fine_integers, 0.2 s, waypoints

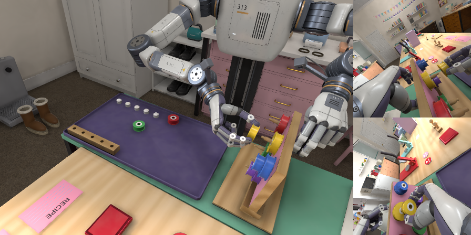R 591 119 158, 9 99 -9, 87 -13 -48, 35, tips 15 20 124, 23 71 125, 6 69 125, -10 43 56, -22 42 51. L 587 236 163, 28 -16 -95, -96 4 -29, 47, tips 15 -16 124, 24 -78 126, 7 -77 125, -10 -40 66, -21 -39 59. Base. Camera 1086 122 535, -73 -31 -60, -43 90 6
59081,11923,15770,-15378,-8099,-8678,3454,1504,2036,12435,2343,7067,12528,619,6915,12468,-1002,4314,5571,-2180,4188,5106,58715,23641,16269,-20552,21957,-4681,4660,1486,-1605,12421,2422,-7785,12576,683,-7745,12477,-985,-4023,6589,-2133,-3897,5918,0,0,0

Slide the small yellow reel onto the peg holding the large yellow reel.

59181,13019,15583,-15313,-8037,-8689,2014,1656,3141,12235,2263,6397,12381,609,6565,12339,-1015,4343,5547,-2129,4154,5157,58713,23635,16239,-20546,21966,-4678,4606,1507,-1542,12461,2445,-7787,12580,685,-7733,12476,-992,-3976,6622,-2105,-3912,5851,2,18,-3
